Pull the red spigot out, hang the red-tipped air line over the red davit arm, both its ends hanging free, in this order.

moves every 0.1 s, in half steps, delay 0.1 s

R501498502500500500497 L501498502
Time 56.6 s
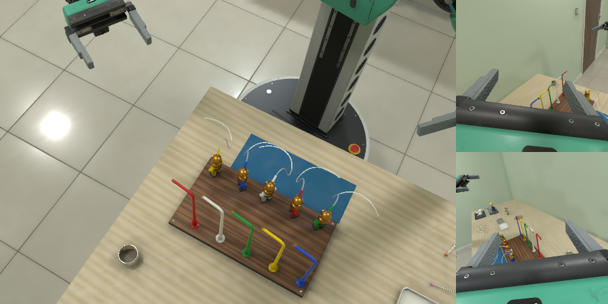C562 R457679397553509416416497446110e452725518 L592663338405507471476538589110e684731397

R508502498503502501500
R519508493507506501493
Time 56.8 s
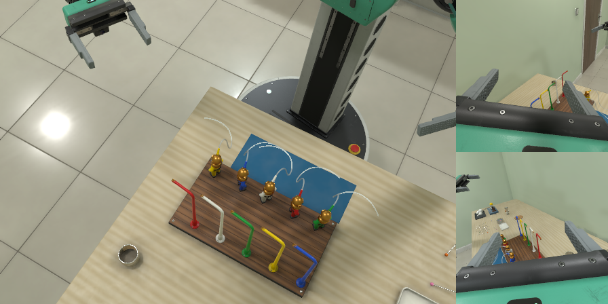C562 R458679397553510416415498447107e451724518 L592663338405507471476538589110e684731397

R537516485514512502500
R555524476521518503493 L502498504
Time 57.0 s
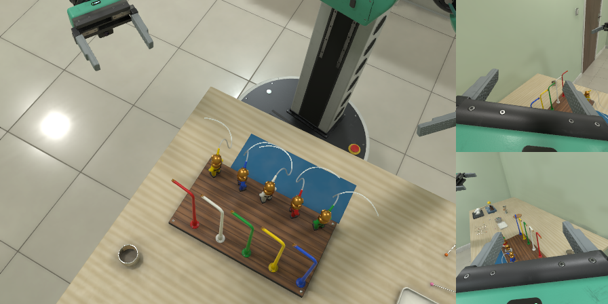C562 R461681395549514414413500450101e451723518 L591663338405507471476538589110e684731397

R566528471524522504500
R567528473526522503493e491488476
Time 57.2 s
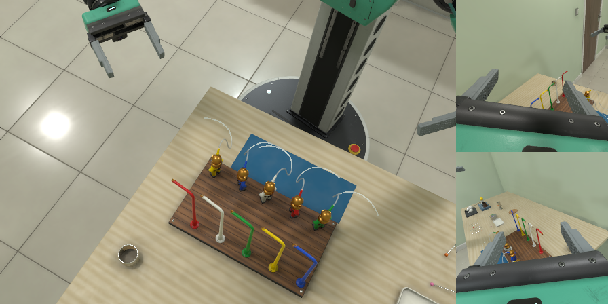C562 R470685390540525412409504460087e449721518 L592662338405507471476538589110e684731397

R565530474525522501500
R565530474525522501493
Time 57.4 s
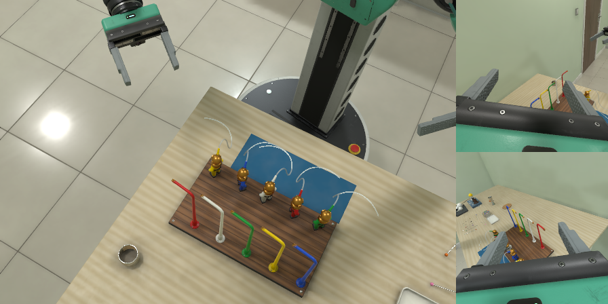C562 R475688388534532412406506466087e448721514 L592662338405507471476538589110e684730397

R568532475526522503500
R566532475526522503493
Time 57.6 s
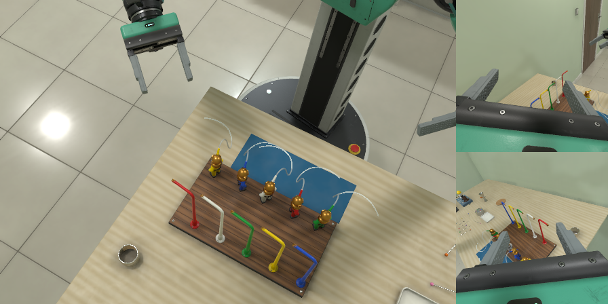C562 R482691385527540413404508474080e449721507 L592663338405507471476538589110e684730397

R565532478526522503500
R568534479526522503494
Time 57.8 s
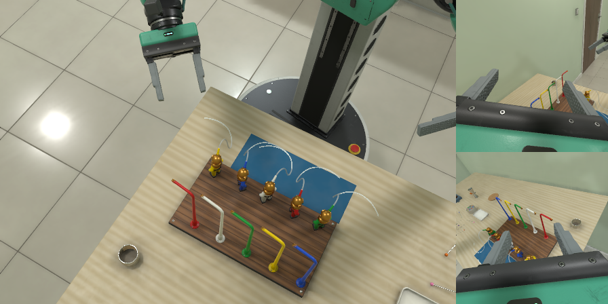C562 R491696381517551416401509486067e451723499 L592663338405507471476538589110e684730397

R568534481524522504500
R573536481524520504493
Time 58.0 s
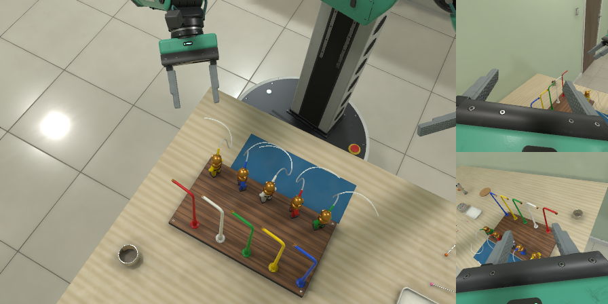C562 R499700379510559420401509495060e455724489 L592663338405507471476538589110e684730397

R577538481523518502500
R582542481521518503494
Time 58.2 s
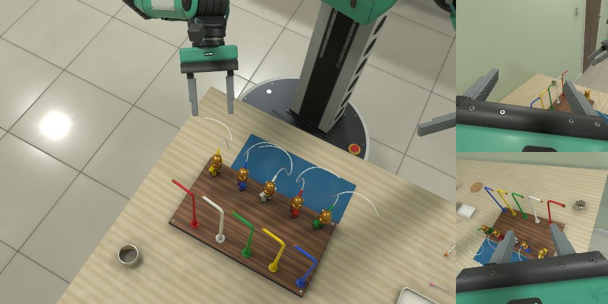C562 R505703377505564423400509500060e460725479 L592663338405507471476538589110e684730397

R586544481521518503500
R587544483521518503494e537478416
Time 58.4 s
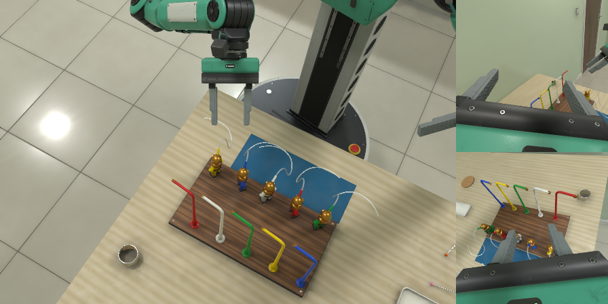C562 R517710374498571430401507510048e467726470 L592663338405507471476538589110e684730397

R586546486521518501500e513450416
R585548488521518501495e512436414
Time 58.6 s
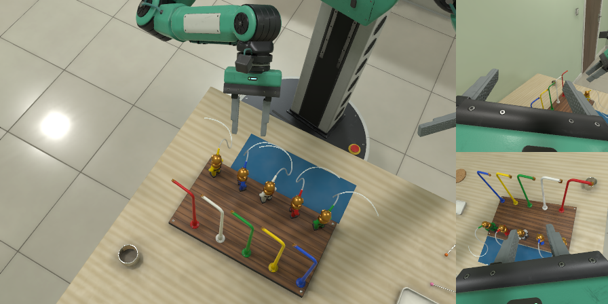C562 R527715372493576436402505517043e468720461 L592663338405507471476538589110e684731397

R583546489521516501500e522436416
R583544489521516501500e531432417
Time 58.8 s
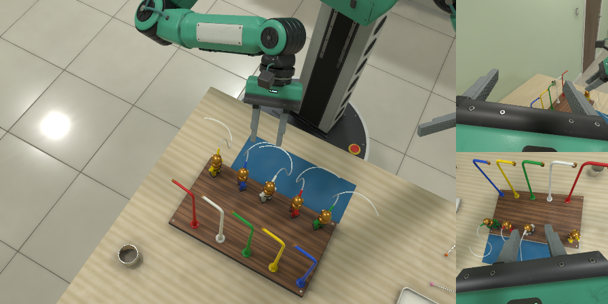C562 R534719370489580441403503522043e470713452 L592663338405507471476538589110e684730397

R565536493516512501500e530442433
R545524496512508501500e522454452
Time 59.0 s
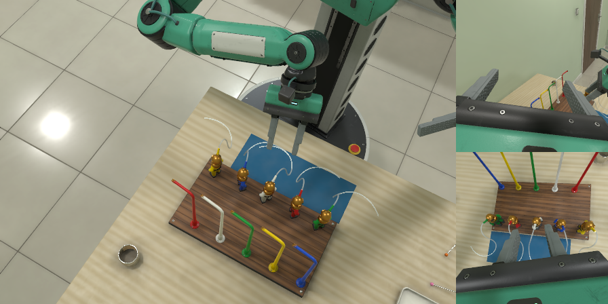C562 R542723369485583447404501528043e474707444 L592663338405507471476538589110e684730397

R522512500506504499500e511470472
R507502501502502499497
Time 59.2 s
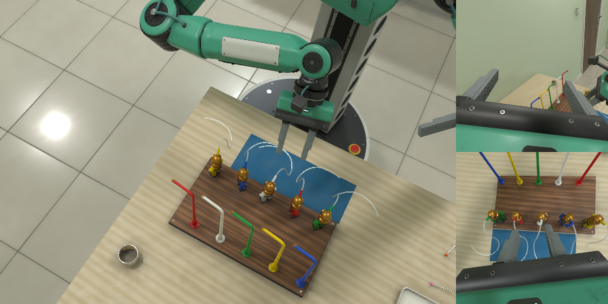C562 R544725368484585449404500530043e475703441 L592663338405507471476538589110e684730397

hold
hold
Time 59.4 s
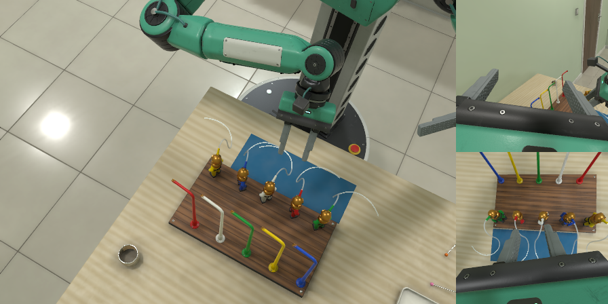C562 R545725368484585449405500530040e475703440 L592663338405507471476538589110e684730397

hold
hold
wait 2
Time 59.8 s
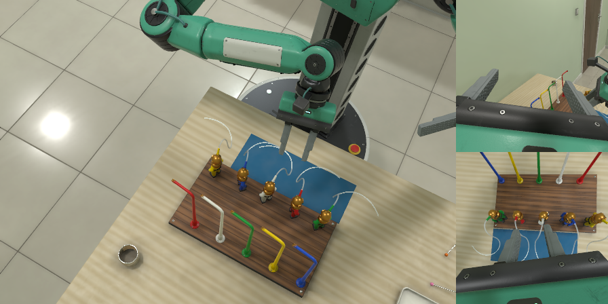C562 R545725368484585449405500530040e475703440 L592663338405507471476538589110e684731397

hold
R500496504
R499496507
hold
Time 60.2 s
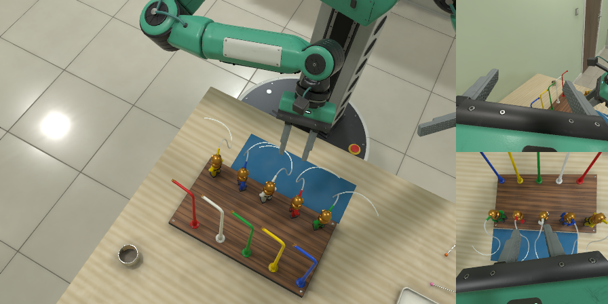C562 R545725369484585449405500530040e475703440 L592663338405507471476538589110e684731397

hold
R502500499
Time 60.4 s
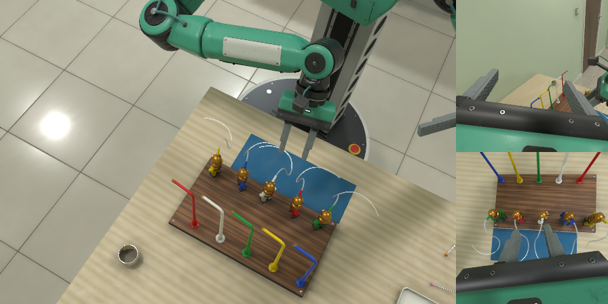C562 R544725369484585449405500530040e475703441 L592663338405507471476538589110e684731397

R507510492e502486490
R515522484502500499500e503474483
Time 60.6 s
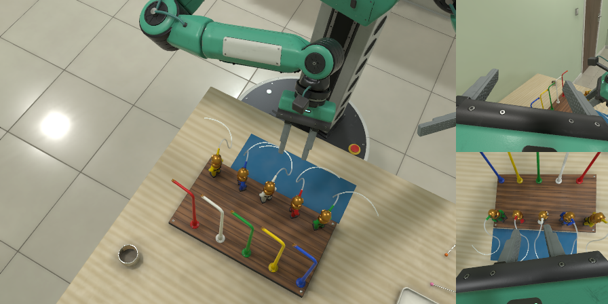C562 R545725368484585449405500530040e475702440 L592663338405507471476538589110e684731397

R523536474e520490482
R529548464502498499500e534510484
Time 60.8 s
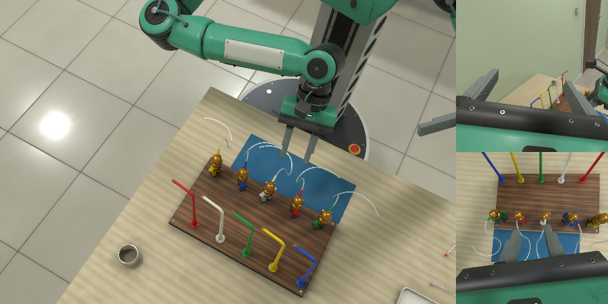C562 R547728366484585450405500530040e477700438 L592663338405507471476538589110e684730397

R528550465502498499500e535514485
R518542472502500499500
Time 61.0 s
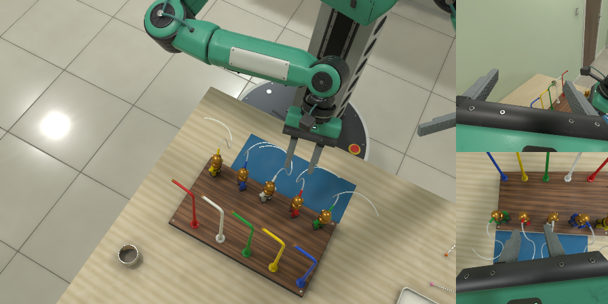C562 R550734361485586451404500529040e481702436 L592663338405507471476538589110e684731397

R509536476
R502532481
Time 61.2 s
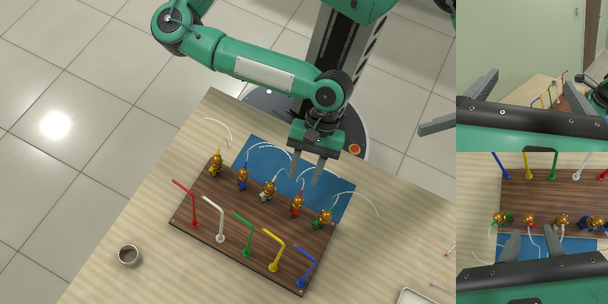C562 R552740357485586452404500529040e483703435 L592663338405507471476538589110e684730397

R499528485
R497524488
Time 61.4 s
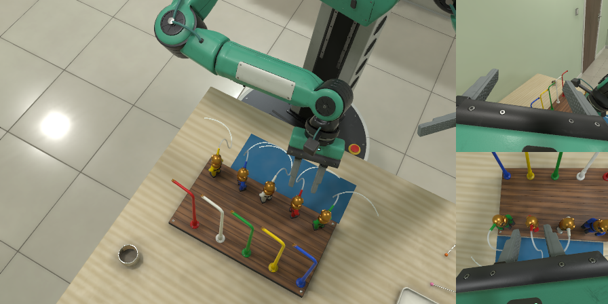C562 R552743356485586451404500529040e484704435 L592663338405507471476538589110e684730397

R497512495
hold
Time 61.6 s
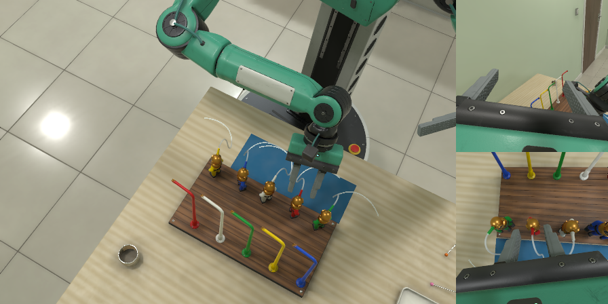C562 R551745354485586452404500529040e484705436 L592663338405507471476538589110e684730397

hold
R499496503500500500482
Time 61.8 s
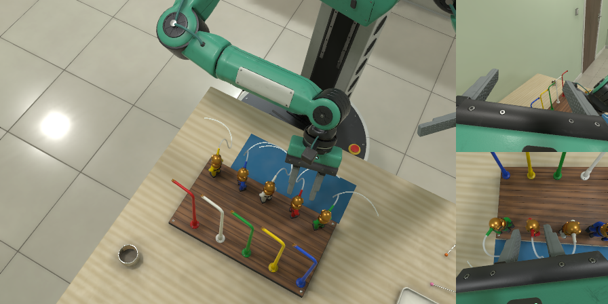C562 R551745354485586451404500529040e484705436 L592663338405507471476538589110e684731397

R498494501500500500460
hold
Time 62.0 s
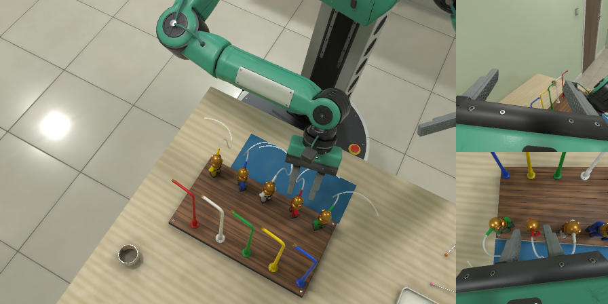C562 R551745354485586452404500529016e484705435 L592663338405507471476538589110e684731397

hold
hold
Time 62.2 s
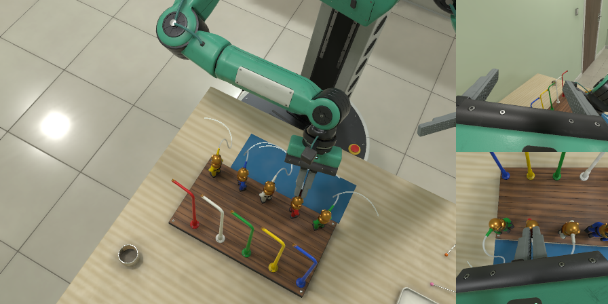C562 R551745354485586452404499529004e484705435 L592663338405507471476538589110e684731397

R499496503
R500494504
R502490508
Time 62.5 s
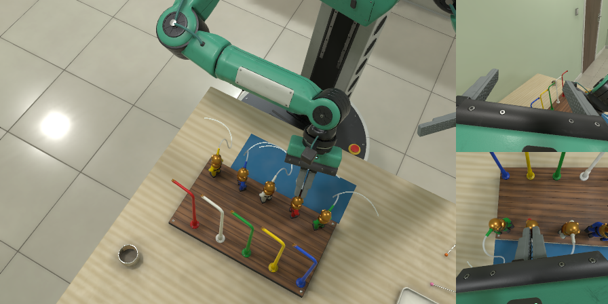C562 R551745354485586452404499529004e484704435 L592663338405507471476538589110e684731397

R504482514
R506474522
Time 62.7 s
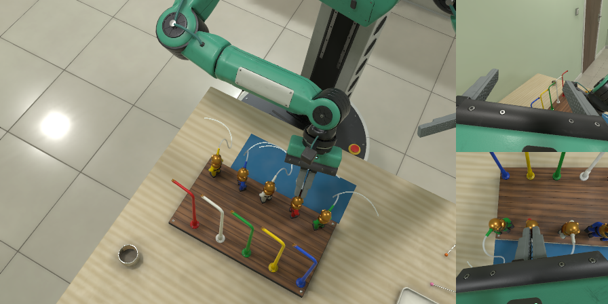C562 R551745354485586452404499529004e484705435 L592663337405507471476538589110e684731397

R508466525
R509464529
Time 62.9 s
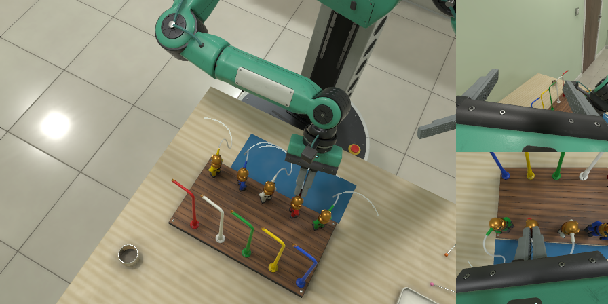C562 R552742356485586452404500529004e483704435 L592663337405507471476538589110e684730397

R504480518
hold
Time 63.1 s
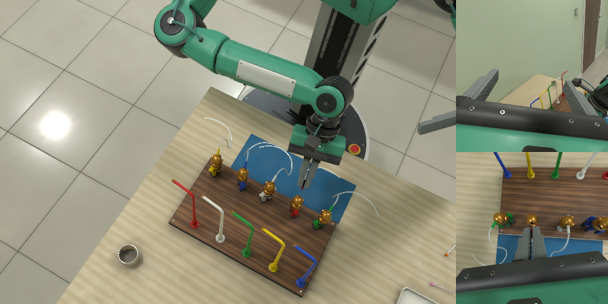C562 R552739359485586451404500529004e483703436 L592662339405507471476538589110e684731397

hold
R500500500
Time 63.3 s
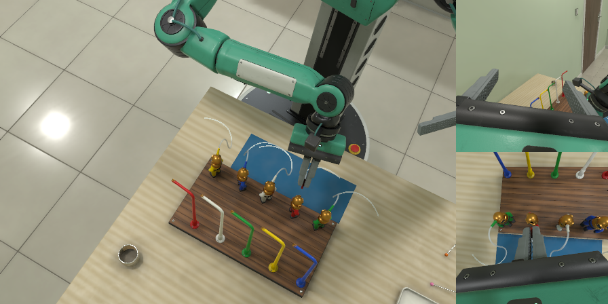C562 R552740358485586452404500529004e483703435 L592663338405507471476538589110e684731397

hold
R500496504
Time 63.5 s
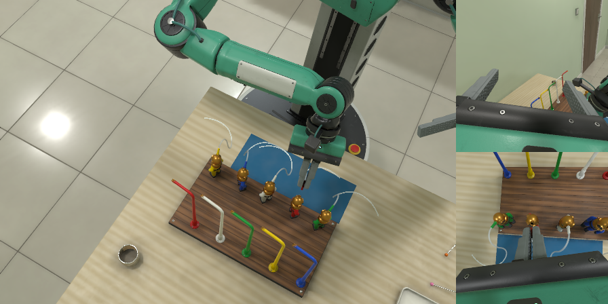C562 R552740358485586452404500529004e483703435 L592663337405507471476538589110e684730397

R497484504
R495464503500502500500
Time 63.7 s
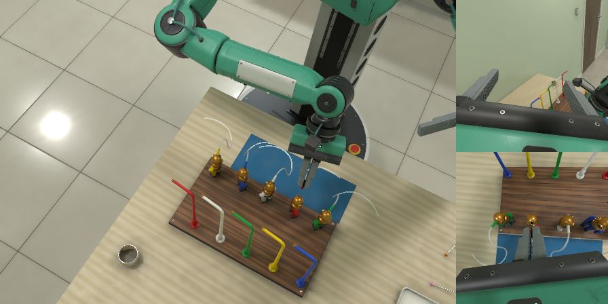C562 R552739358485586451404500529004e483703435 L592663338405507471476538589110e684731397

R490436502500504500500
R486414502500504500500e486444480
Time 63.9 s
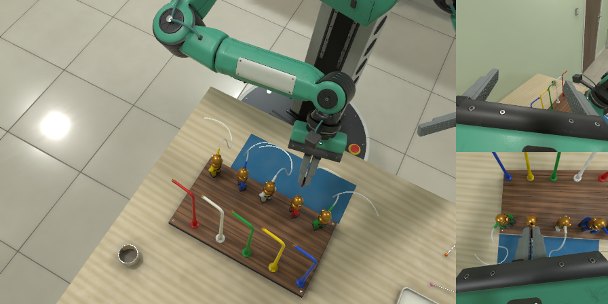C562 R551732358484586452405500531004e482700434 L592663338405507471476538589110e684731397

R484402503502504499500e482420475
R483398501502506499500
